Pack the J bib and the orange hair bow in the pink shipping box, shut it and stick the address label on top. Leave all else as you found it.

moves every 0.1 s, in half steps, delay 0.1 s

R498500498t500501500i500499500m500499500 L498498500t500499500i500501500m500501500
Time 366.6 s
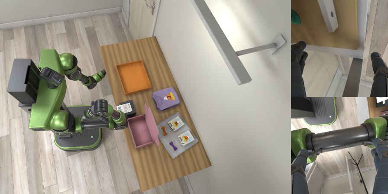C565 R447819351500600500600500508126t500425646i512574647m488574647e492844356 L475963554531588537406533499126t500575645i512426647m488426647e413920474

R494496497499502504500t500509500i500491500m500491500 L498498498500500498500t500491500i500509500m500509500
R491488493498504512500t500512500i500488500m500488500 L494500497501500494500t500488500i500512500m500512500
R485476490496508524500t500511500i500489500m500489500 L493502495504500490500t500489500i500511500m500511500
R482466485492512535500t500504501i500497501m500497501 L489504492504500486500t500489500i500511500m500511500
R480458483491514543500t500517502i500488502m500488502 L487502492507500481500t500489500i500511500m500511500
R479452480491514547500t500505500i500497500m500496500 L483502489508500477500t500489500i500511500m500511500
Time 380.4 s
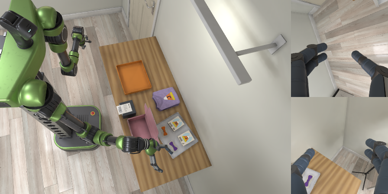C565 R557777281571540442442488420104t500439646i512560647m488560647e447809324 L401871553507582557489557419050t500534645i512467647m488467647e391825451

B500499500
B501494503
B504485507
B507474512
B510464517
B513455522
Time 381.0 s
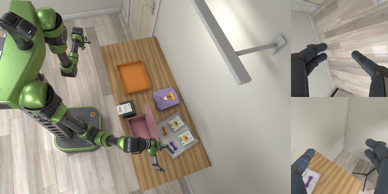C565 R560776281573539443443488419104t500439646i512560647m488560646e450809320 L400871549506582557490557418050t500534645i512467647m488467647e392825446

B515447525
B517440528
B518436530
B519433533
B520431533
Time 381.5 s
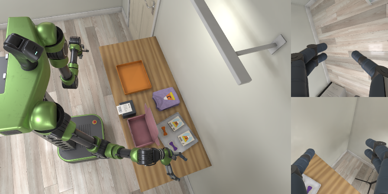C565 R581776270577540450451488414104t500439646i512560647m488560646e467809300 L397871523501582557498557418050t500534645i512467647m488467647e398825420

B520431533
B520432532
B518435531
B517440529
B515447526
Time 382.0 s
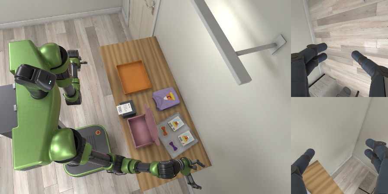C565 R608777261582540460461489409104t500439646i512560647m488560646e491809278 L396870491494582557507558419050t500534645i512467647m488467647e408825389

B513455522
B510463518
B507473513
B504483508
B502493503
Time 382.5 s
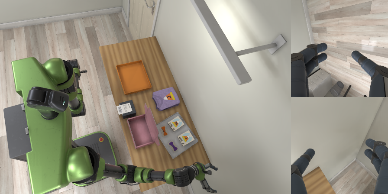C565 R626777257585540466468489406104t500439646i512560647m488560647e508809266 L397870471490582557513558419050t500534645i512467647m488467647e417825370

B501498501
B500499500
B500498501
B501497502
B501495502
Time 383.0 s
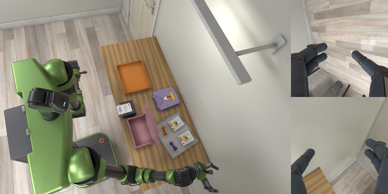C565 R627776258586540466468488406104t500439646i512560647m488560646e509809264 L396871470490582556514557419050t500534645i512467647m488467647e417825368

B502494502
B502493503
B502493504
B501493504
B502492504
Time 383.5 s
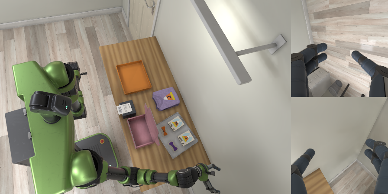C565 R630776257586540467469488405104t500439646i512560647m488560647e512809263 L397870467489582556515557419050t500534645i512467647m488467647e419825366

B502491504
B503490504
B503490504
B503490505
B502490505
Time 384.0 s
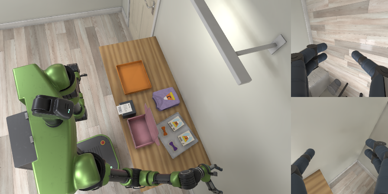C565 R633776256586540469471488405104t500439646i512560647m488560646e515809260 L397870462489582556516557420050t500534645i512467647m488467647e421825362

B503489505
B503489505
B503489506
B503489506
B503489505
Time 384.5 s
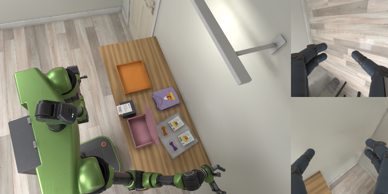C565 R637776255587540470473488405104t500439646i512560647m488560647e520809257 L398870458487582556517557420050t500534645i512467647m488467647e423825358

B503489505
B502489505
B503490505
B502490504
R498498500 B503491504
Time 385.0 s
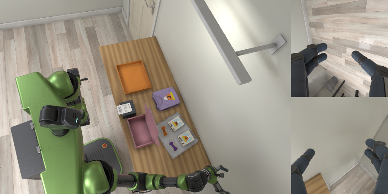C565 R642776255587540472474488404104t500439646i512560647m488560646e524809255 L399870452486582556519557420050t500534645i512467647m488467647e426825353

B502491504
B502492504
B502493504
B502494503
B502494503
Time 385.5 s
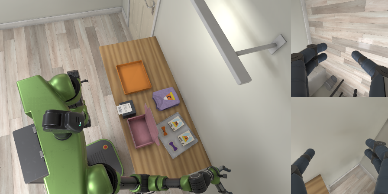C565 R645776254588540473476488404104t500439646i512560647m488560647e527809253 L399870449486582556520557421050t500534645i512467647m488467647e428825350

B501495502
B501496502
B500497501
hold
B500499501
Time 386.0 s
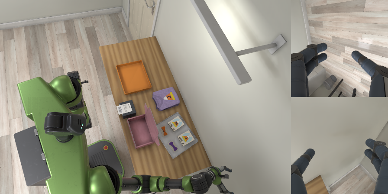C565 R647776254588540474476488404104t500439646i512560647m488560646e529809252 L400870446485582556520557421050t500534645i512467647m488467647e429825348

hold
hold
hold
hold
hold
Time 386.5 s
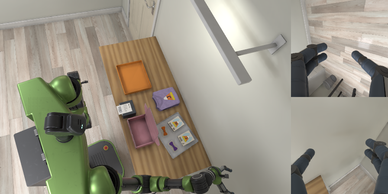C565 R647776254588540474477488403104t500439646i512560647m488560646e530809251 L400870446485582555521557421050t500534645i512467647m488467647e429825348

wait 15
R492516515500496502500
R487532530499492506500
R483548544501488508500
R480556551500486510500
R476572565500482512500
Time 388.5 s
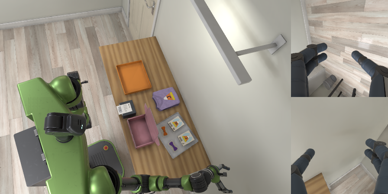C565 R646780258588542477480488403104t500439646i512560647m488560646e528811252 L400870446485582555521557421050t500534645i512467647m488467647e429825348

R471588579499478516500
R468602590499474518500
R467606596499472518500
R466608598499472518500
R466610598499472520500
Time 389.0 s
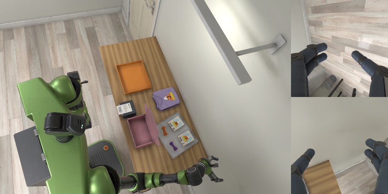C565 R641797273586550489495486401104t500439646i512560647m488560646e521814255 L400870446485582555521557421050t500534645i512467647m488467647e429825348

R466610598499474520500
R466610598501472520500
R466610600501472520500
R466610598501472520500
R466610598499472520500
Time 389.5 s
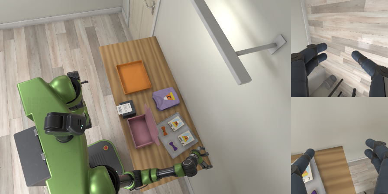C565 R635820293579561504516486402104t500439646i512560647m488560647e515817259 L400870446485582555521557421050t500534645i512467647m488467647e429825348

R466610598499472518500
R466610598499474518500
R466610598501472518500
R466610598501472520500
R469608596501472520500
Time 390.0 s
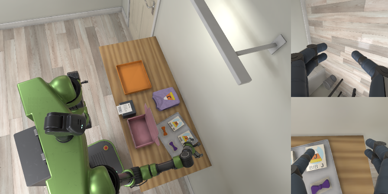C565 R628842313568571517535489407104t500439646i512560647m488560647e515817263 L400870446485582555521557421050t500534645i512467647m488467647e429825348

R474606591499476518500
R477604579499478516500
R486598565500484512500
R494592550501488508500
R501578533
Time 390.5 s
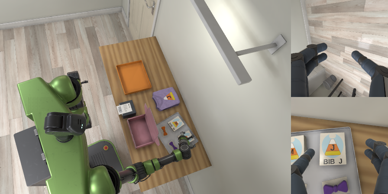C565 R623864331556578527551493414104t500439646i512560647m488560647e521813269 L400870446485582555521557421050t500534645i512467647m488467647e429825348

R507564519500496502500
R507548509
R506534503
hold
R500508500
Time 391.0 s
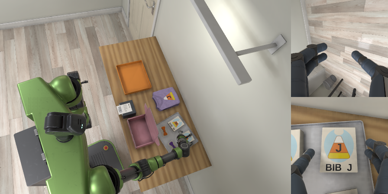C565 R624877336553580529553494416104t500439646i512560647m488560646e527808272 L400870446485582555521557421050t500534645i512467647m488467647e429825348

hold
hold
hold
R506508503
R513516508
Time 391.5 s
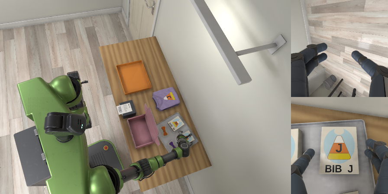C565 R624878336553580528553494416104t500439646i512560647m488560646e527808273 L400870446485582555521557421050t500534645i512467647m488467647e429825348

R515524510
R513524510
R505522505
R502516500
R498508498
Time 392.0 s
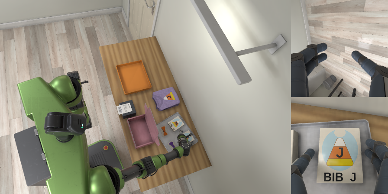C565 R627882338553580529553494416104t500439646i512560647m488560647e533803275 L400870446485582555521557421050t500534645i512467647m488467647e429825348

hold
hold
hold
Rt500508500i500491500m500491500
Rt500512500i500488500m500488500
Rt500511500i500488500m500488500
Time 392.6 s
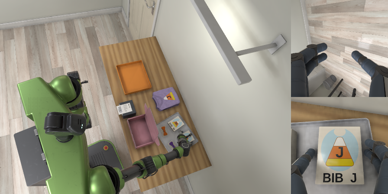C565 R627883338553580528553494416096t500443646i512556647m488556647e534803276 L400870446485582555521557421050t500534645i512467647m488467647e429825348

Rt500502500i500498500m500498500
Rt500504500i500498500m500496500
Rt500508501i500496501m500493501
R498494500t500508500
R498488498t500510500i500493500m500490500
R497474495500498500500
R495454491500496500500m500488500
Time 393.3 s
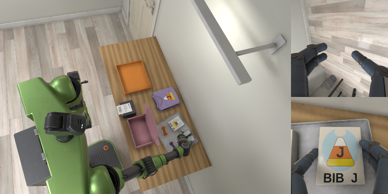C565 R627883338553580529553494416081t500450646i512546647m488551647e533803275 L400870446485582555521557421050t500534645i512467647m488467647e429825348

R481434479502492500500t500509500i500497500
R456416457502484500500
R428420432500476500500
R404432414500472500500
R392452404500470500500
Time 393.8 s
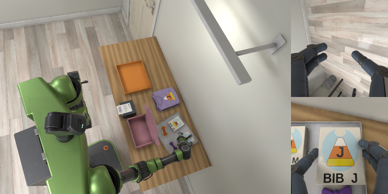C565 R620870331550580534561495421081t500450646i512546647m488551647e524811269 L400870446485582555521557421050t500534645i512467647m488467647e429825348

R384468401500468500500
R382476400500468500500
R380482400500468500500
R380482400500468500500
R378480402500468502500
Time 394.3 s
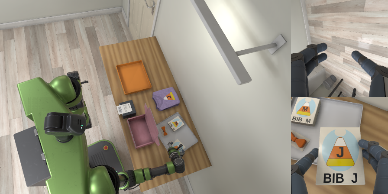C565 R597864312543579543576495435081t500450646i512546647m488551647e505821258 L400870446485582555521557421050t500534645i512467647m488467647e429825348

R377474408500474502500
R374470413
R370462425500500500500
R366454440500514500500
R365450473500524500500
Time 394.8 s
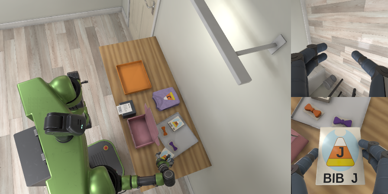C565 R573858295537580548583495444081t500450646i512546647m488551647e485825252 L400870446485582555521557421050t500534645i512467647m488467647e429825348

R366454515500528500500
R373464559500530500500
R384474591500530500500
R398484609502530500500
R408492621502530500500
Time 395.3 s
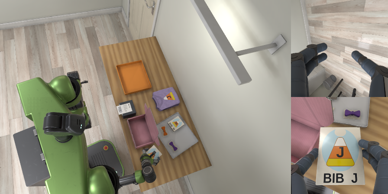C565 R549851302546580539571494429081t500450646i512546647m488551647e456822247 L399870446485582555521557421050t500534645i512467647m488467647e429825348

R419500629502530500500
R426510634502530500500
R439522640504530501500
R453536646504530499500
R466542640504530499500
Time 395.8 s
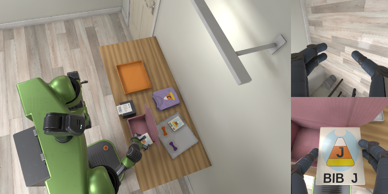C565 R534852326553580528554493416081t500450646i512546647m488551647e459820230 L399870446485582555521557421050t500534645i512467647m488467647e429825348

R476542624504528499500
R483534593504524501500
R489520555
hold
hold
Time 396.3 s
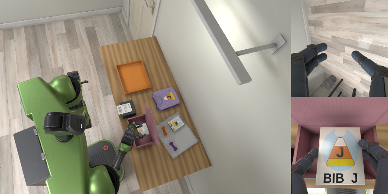C565 R530859346557580520539495408081t500450646i512546647m488551647e473824239 L400871447485582555521557421050t500534645i512467647m488467647e429825348

hold
hold
R511532508
R520564515
R522590518
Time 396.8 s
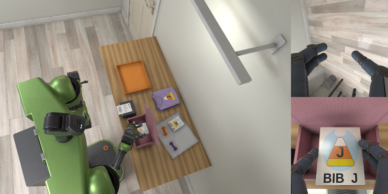C565 R530861347557580520539495408081t500450646i512546647m488551647e473824240 L399870446485582555521557421050t500534645i512467647m488467647e429825348

R516594513
R507586505
R504574501
R500558498
R498544498
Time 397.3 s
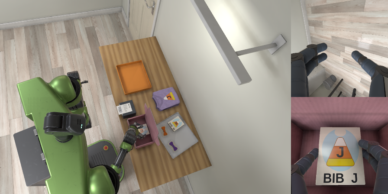C565 R533878350557580520539495408081t500450646i512546647m488551647e474824243 L399870446485582555521557421050t500534645i512467647m488467647e429825348

R498530498
R498520498
hold
hold
hold
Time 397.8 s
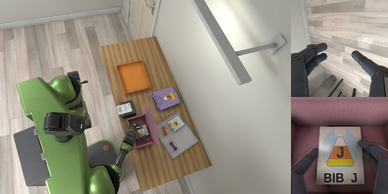C565 R533883350557580520539495408081t500450646i512546647m488551647e474825244 L399870446485582555521557421050t500534645i512467647m488467647e429825348

Rt500507500i500498500m500491500
Rt500502500i500499500m500497500
R500500498500500500500t500499500i500501500m500501500
Rt500498500i500502500m500502500
Rt500497500i500504500m500503500
Rt500496500i500506500m500504500
Rt500492500i500514500m500507500
Rt500494500i500515500m500504500
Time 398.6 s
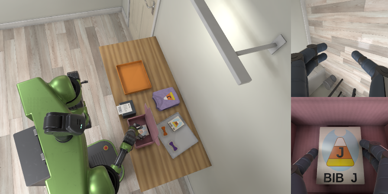C565 R533884349557580520539495408090t500446646i512550647m488556647e475825244 L399870446485582555521557421050t500534645i512467647m488467647e429825348

Ri500509500
Ri500501500
hold
Ri500498500
hold
R498496498i500499500
R498490498
R498472498
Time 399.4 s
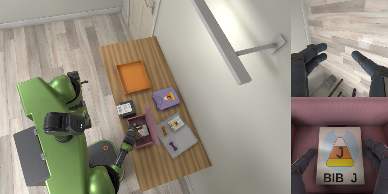C565 R533883349557580520539495408101t500441646i512559647m488559647e474825244 L399870446485582555521557421050t500534645i512467647m488467647e429825348

R499450496
R495422479
R493404456500498500500
R502402421500488500500
R512414401500478500500
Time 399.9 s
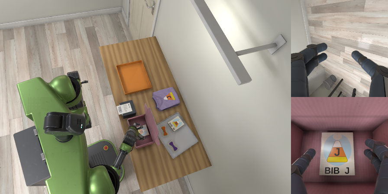C565 R533871346557580520540495408101t500441646i512559647m488559647e473824241 L399871446485582555521557421050t500534645i512467647m488467647e429825348

R513440417500478500500
R508466451
hold
hold
hold
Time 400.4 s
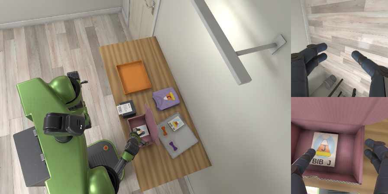C565 R534862334554580526549495413101t500441646i512559647m488559647e465822233 L399870446485582555521557421050t500534645i512467647m488467647e429825348

hold
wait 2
R499500496
hold
R500502498
hold
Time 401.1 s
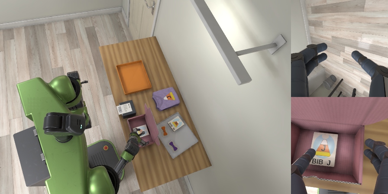C565 R534862334554580526549495413101t500441646i512559647m488559647e465822232 L399870446485582555521557421050t500534645i512467647m488467647e429825348

R500500498
hold
hold
R527498458498486498500t500508500i500492500m500492500
R554498417498470498500t500512500i500488500m500488500
R581502385499456496500t500512500i500488500m500488500
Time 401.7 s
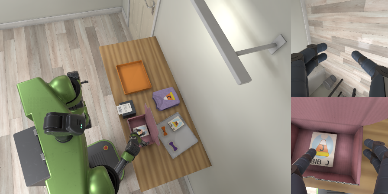C565 R536862332554580527552494415093t500445646i512555647m488555647e465822232 L399870446485582555521557421050t500534645i512467647m488467647e429825348

R592506379501452496500t500512500i500488500m500488500
R599512384501450496500t500512500i500488500m500488500
R608516392499450496500t500512500i500488500m500488500
R620522406499450496500t500512500i500488500m500488500
R632524424497450495500t500507500i500493500m500493500
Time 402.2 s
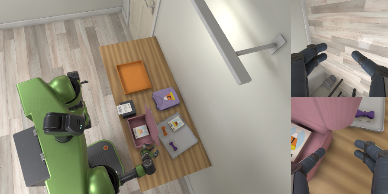C565 R554864310544579543576492436056t500463646i512537647m488536647e460823244 L399870446485582555521557421050t500534645i512467647m488467647e429825348

R640524457497450495500t500504499
R643520494497450495500t500503500i500497500m500497500
R631516541497450495500t500502500i500498500m500498500
R611512580497450495500t500505499i500496499m500496499
R575504615497450495500t500501500i500499500m500499500
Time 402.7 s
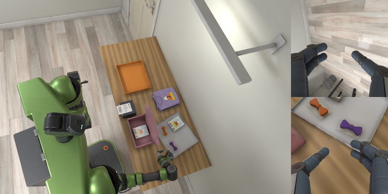C565 R581869307530578555593489465043t500470645i512530647m488530647e492824254 L400870446485582555521557421050t500534645i512467647m488467647e429825348

R537498635497450495500t500504499i500496499m500496499
R503492646497450493500t500500501i500498500m500498500
R479490647499450494500t500502500
R467498647499450494500t500499501
R466510638499450496500t500499500
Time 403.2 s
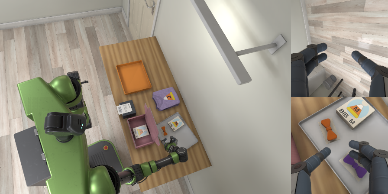C565 R586869333512578561599486499036t500473645i512527646m488527646e516816266 L400870446485582555521557421050t500534645i512467647m488467647e429825348

R475528609499450496500
R485538570499454496500
R493532533498466498500
hold
hold
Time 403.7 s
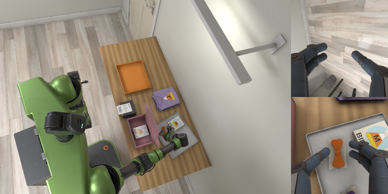C565 R582875351495579562594483529038t500472645i512527646m488527646e528805280 L400871447485582555521557421050t500534645i512467647m488467647e429825348

hold
hold
hold
hold
R498510500
R498520500
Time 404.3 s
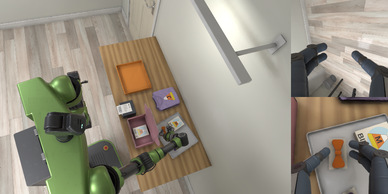C565 R582875351494579561594483530038t500472645i512527646m488527646e529804281 L399870446485582555521557421050t500534645i512467647m488467647e429825348

R498530502
R498532502
R498530500
R498526500
R498518498
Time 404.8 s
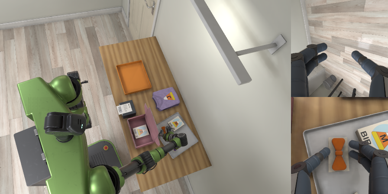C565 R581880352494579561594484530038t500472645i512527646m488527646e532801283 L400870446485582555521557421050t500534645i512467647m488467647e429825348

R498514498
hold
hold
hold
hold
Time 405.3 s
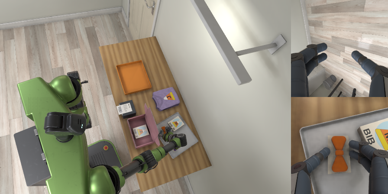C565 R582883352494579561594483530038t500472645i512527646m488527646e534799284 L400870446485582555521557421050t500534645i512467647m488467647e429825348

hold
hold
hold
hold
R496496497
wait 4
Rt500504500i500497500m500497500
Rt500512500i500489500m500489500
